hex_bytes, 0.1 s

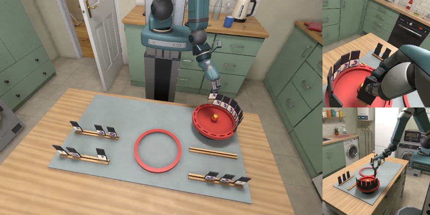R 269 448 566, 39 92 -1, 6 -4 -100, 0, tips 16 39 124, 21 54 125, 5 53 125. Base. Camera 1479, 3 72 69, 100 -5 0

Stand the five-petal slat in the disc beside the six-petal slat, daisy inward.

80976B8458007F57C3FFF800800800800800800800800800800800800
